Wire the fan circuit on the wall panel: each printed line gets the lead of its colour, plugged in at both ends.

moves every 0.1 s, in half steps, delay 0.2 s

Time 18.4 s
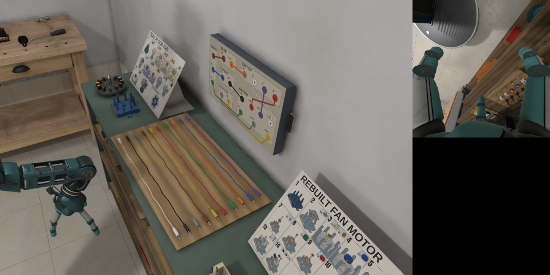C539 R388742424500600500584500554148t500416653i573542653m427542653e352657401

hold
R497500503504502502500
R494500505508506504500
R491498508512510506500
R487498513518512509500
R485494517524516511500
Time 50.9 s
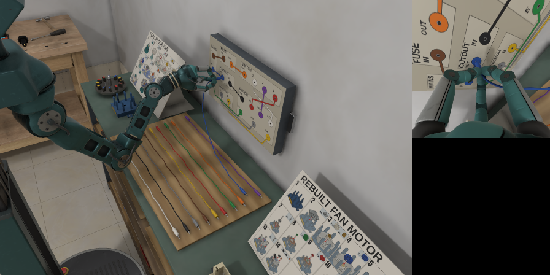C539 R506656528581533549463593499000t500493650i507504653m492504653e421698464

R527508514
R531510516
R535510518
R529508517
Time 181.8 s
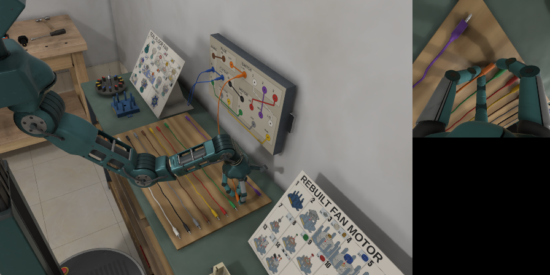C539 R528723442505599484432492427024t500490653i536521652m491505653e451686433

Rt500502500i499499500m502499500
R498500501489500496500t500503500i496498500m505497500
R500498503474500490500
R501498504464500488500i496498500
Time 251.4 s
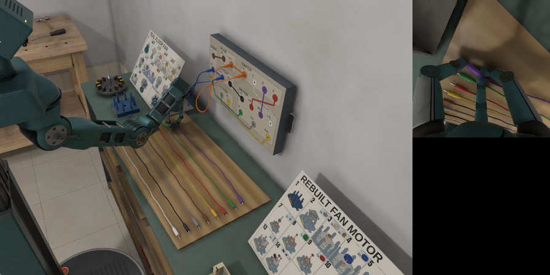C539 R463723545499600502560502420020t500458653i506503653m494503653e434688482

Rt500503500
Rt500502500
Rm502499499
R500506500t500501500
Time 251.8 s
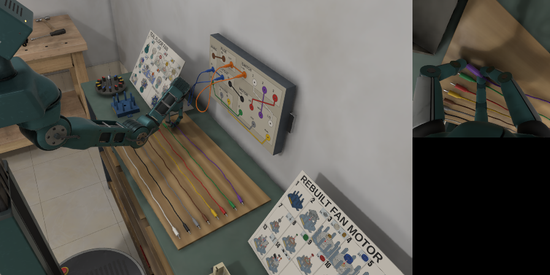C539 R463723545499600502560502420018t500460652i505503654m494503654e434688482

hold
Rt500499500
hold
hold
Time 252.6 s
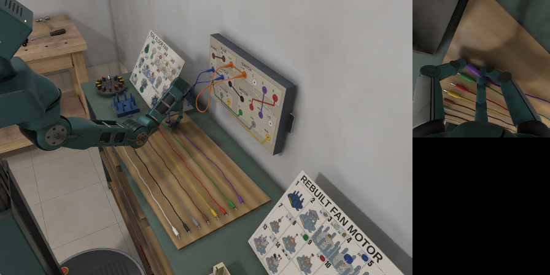C539 R463723545499600503560503420020t500459652i505503654m493504654e434688482

hold
hold
hold
R500502500
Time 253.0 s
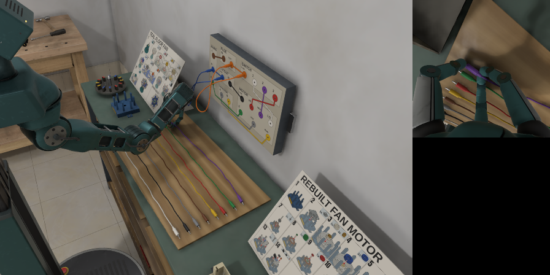C539 R463722545493599514559516421020t500459652i505503654m493504654e435691478

hold
hold
R502500499513500507500t500505500i499499498
R502498499528498516500
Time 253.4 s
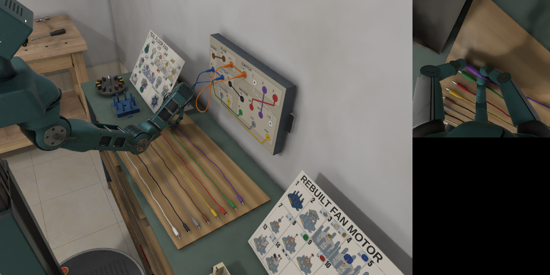C539 R463722545492599514559516421020t500459652i505503654m493504654e435691478

R502496496534498519500i500500498m503498498
R502496496534498519500t500505500m502499498
R503496497534498519500t500505500
R500498497535498521500t500505500i500500499
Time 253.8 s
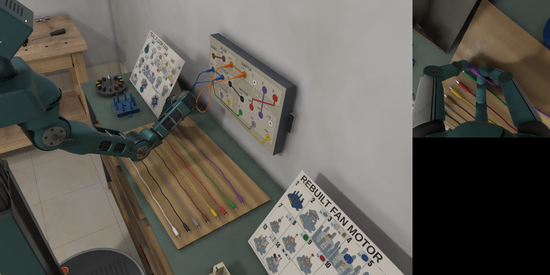C539 R463722545483593532557536426017t500464652i505503653m494504654e436695472

R500498497535496521500t500505500
R500500497534496519500t500505500
R502498499532496520500t500505500
R502500499532496520500t500505500i499499500
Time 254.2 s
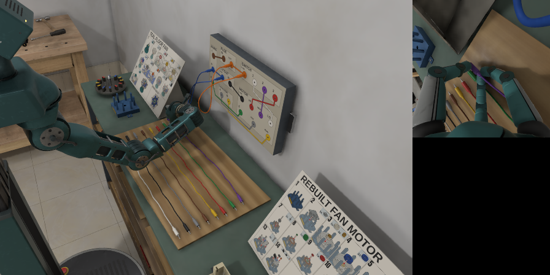C539 R462721545470579553552560440012t500470652i506503652m494503653e437699465

R502500499534496519500t500505500i498499500m502499500
R502500499532496518500t500505500
R500500500519498511500t500505500
Rt500505500i497498499
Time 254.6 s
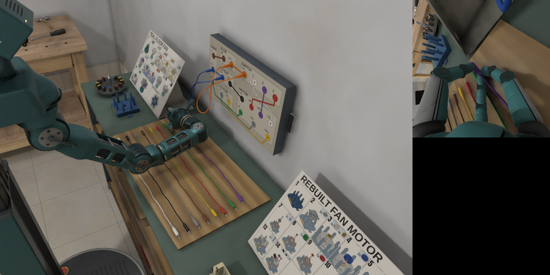C539 R462720545458559569544580458010t500477652i507504653m493504654e439700461

R500500500500500500500t500501500m503498498
Rt500504498i492496495m509495495
Rt500508496i487493492m514492491
Rt500511495i484491489m517490489
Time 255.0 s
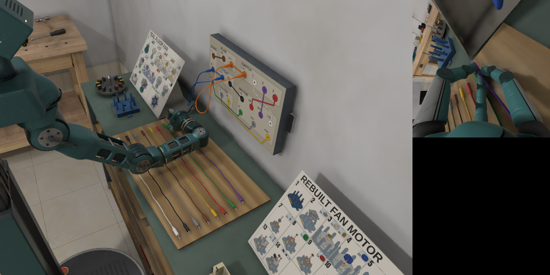C539 R462720545456554572542583463008t500479653i507504654m493504654e440699461

Rm515491490
R497498500
R496492498m516491490
R495484497
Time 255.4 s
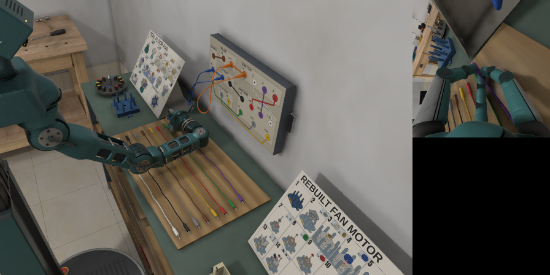C539 R462720545456554572542583463004t500481652i505503653m495503653e440699461

R492474496
R491468495
R492478496
hold
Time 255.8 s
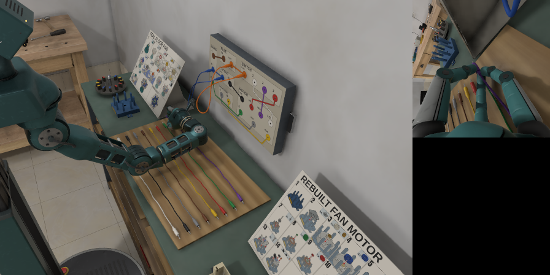C539 R461716544457554572542583463005t500481652i506503653m494503653e439701460

R500500500501498502500
hold
R502500499500500500500
hold
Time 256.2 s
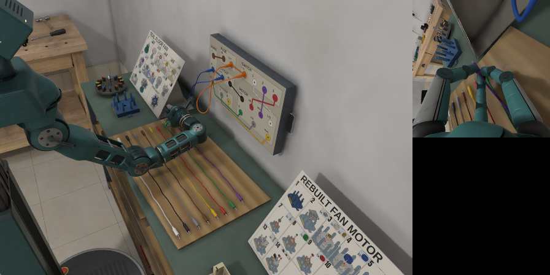C539 R460714544456554572542583464005t500481652i506503653m494503653e438701460

hold
hold
R500496500
R500482500e500482500
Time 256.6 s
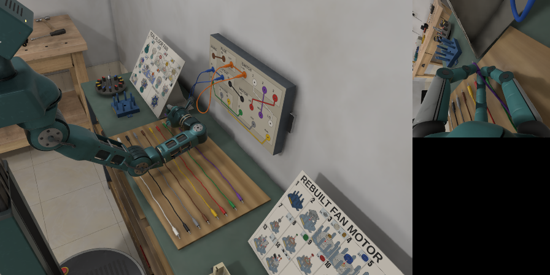C539 R460714544456554572542583463005t500481652i506503653m494503653e438701460

R500464500e500464500
R500452500e500454500
R498454501e500456500
R498460501e500458500
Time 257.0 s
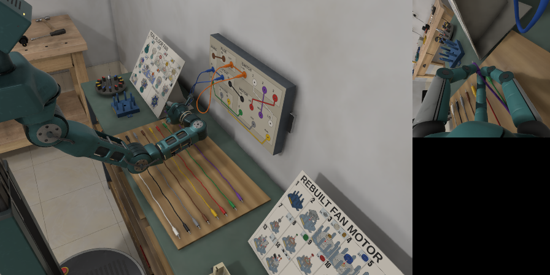C539 R461709544456554572542583463005t500481652i506503653m494503653e438698460

R500474500e500468500
hold
hold
hold
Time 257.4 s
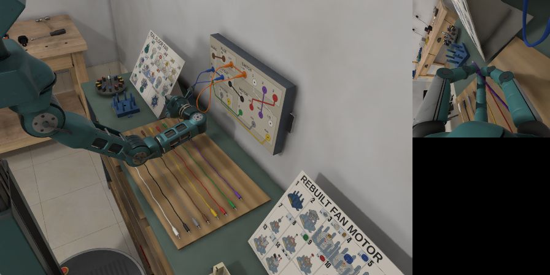C539 R460702544456554572542583463005t500481652i506503653m494503653e438689460

hold
hold
R490490490
R480478478499502498500
R474466462495506497500
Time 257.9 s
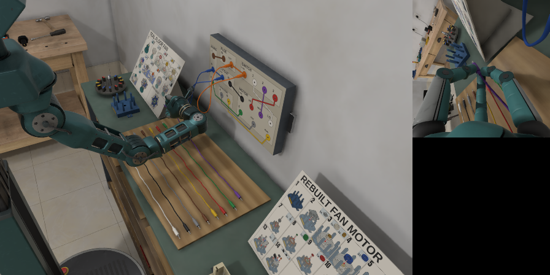C539 R460702544456554572542583463005t500481652i506503653m494503653e438689460

R476456448491512495500
R486446434487518490500
R496442426483524488500
R508440424481528487500
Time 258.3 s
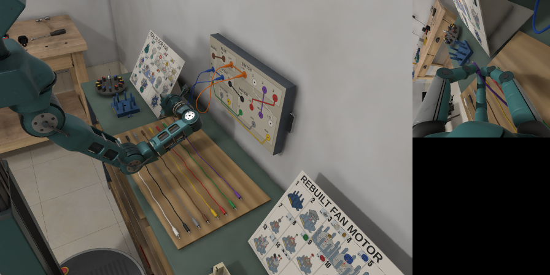C539 R456695537461558572542581458005t500481652i506503653m494503653e432696455

R516444425483530488500
R522446426486532489500
R526448427488534489500
R530448429491534489500
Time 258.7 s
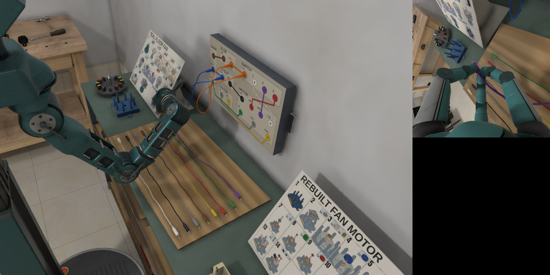C539 R457684521481569569539570440005t500481652i506503653m494503653e430699448

R533450432491534489500
R536452433492534491500
R537456434494534489500
R539456437497536490500
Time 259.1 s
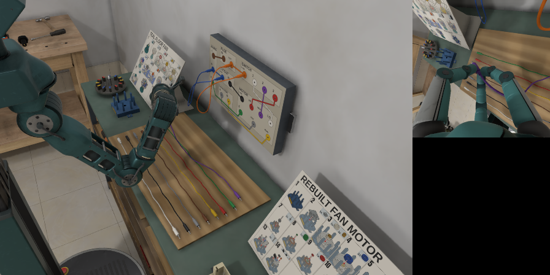C539 R464673506504575566527563427005t500481652i506503653m494503653e434698444

R541456439498536488500
R543456442501536489500
R546458442501536489500
R548460445504536489500
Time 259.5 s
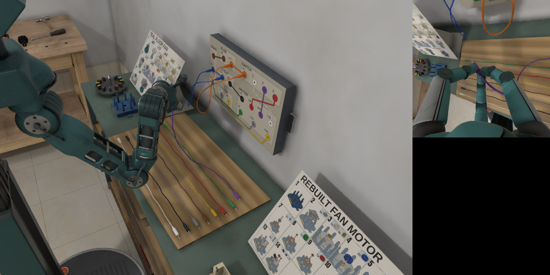C539 R472664492526576560512559420005t500481652i506503653m494503653e441694439

R550460447506534488500
R552462450507534487500
R555462453510534487500
R558464458510534487500
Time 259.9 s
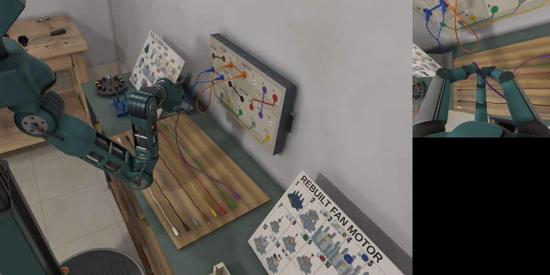C539 R482655479546571553496561421005t500481652i506503653m494503653e446690434

R561464461511534486500
R565468466513532484500
R567470471513532484500
R569472480515530483500
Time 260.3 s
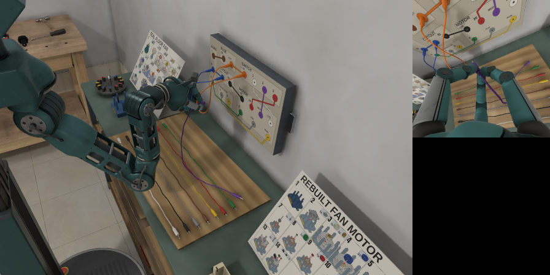C539 R495647469565562544483568428005t500481652i506503653m494503653e448689431

R572474491516530482500
R574482499515530480500
R574484509515528480500
R571490517513522484500
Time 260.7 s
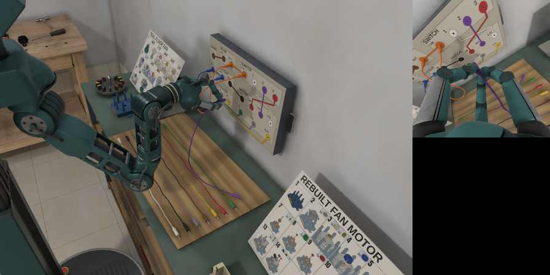C539 R510640464580550534477577440005t500481652i506503653m494503653e446690433

R564492522510516487500
R552496522507510492500
R539498520
R520500512
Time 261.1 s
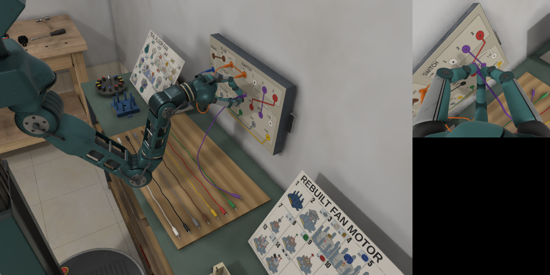C539 R525638466590538524477584451005t500481652i506503653m494503653e444691439

hold
hold
hold
hold
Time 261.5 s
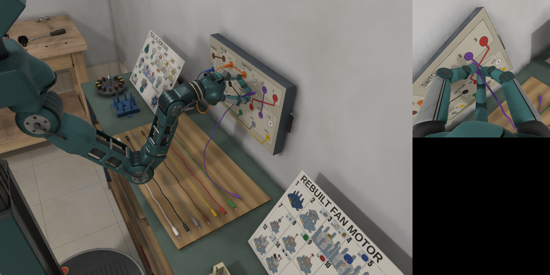C539 R531637469590536522478585453005t500481652i506503653m494503653e445690441

hold
hold
R513496507498498501500
R526494513498496501500
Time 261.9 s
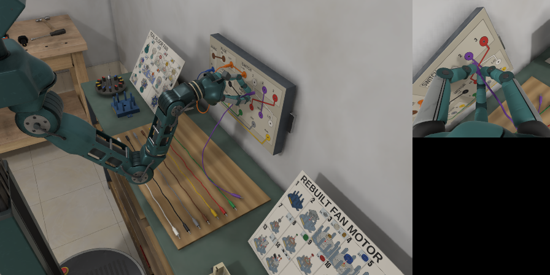C539 R530637469591536522478585453005t500481652i506503653m494503653e445690440

R526496513498498501500
R520500509
R512502508
R508502507
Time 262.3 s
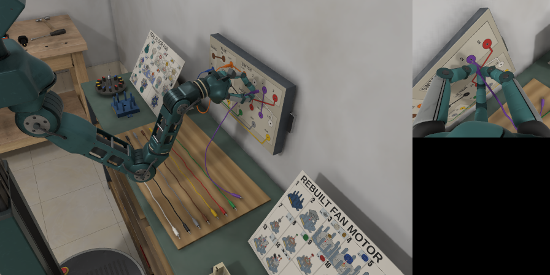C539 R534637470590537523478585452005t500481652i506503653m494503653e447688441

R508502507
R509500505
hold
R504500502
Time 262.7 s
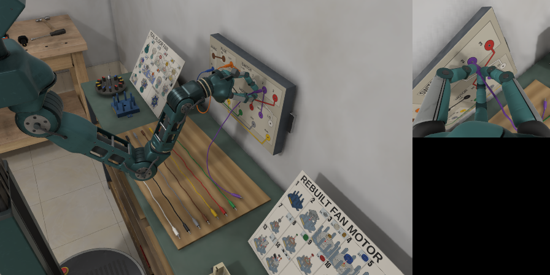C539 R537637472590537523478585451005t500481652i506503653m494503653e448687442

hold
R503500503
hold
hold
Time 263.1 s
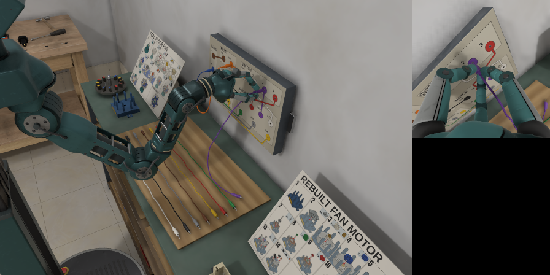C539 R537637472590537523478585452005t500481652i506503653m494503653e448687442

R508502504t500516492i477487483m524486482
R512502506t500524486i468481471m533481470
R515504509t500524486i467481470m534480469
R517506512t500524486
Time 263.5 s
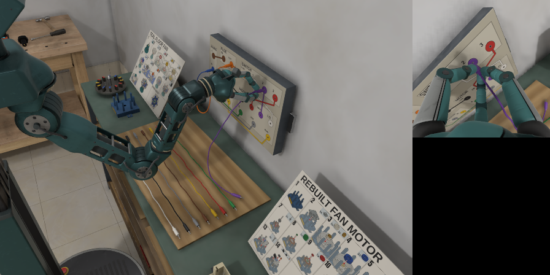C539 R537637472590537523478585452004t500482652i506503653m494503653e448687442

R521506514
R524506514
R528506516
R531508519
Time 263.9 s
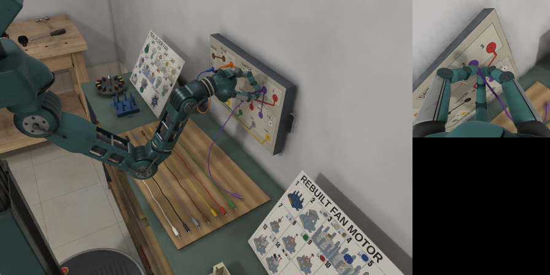C539 R539637473590537523478585452003t500483650i506503653m495503653e449686442

R534508519
R534508519
hold
hold
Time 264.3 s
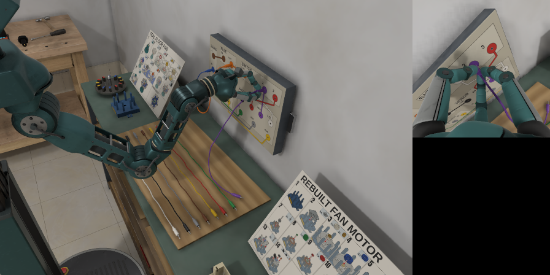C539 R539637473590537523478585452002t500484650i505503652m495503653e449686443

hold
R513506510
R500504503
R497502500
R494502499
hold
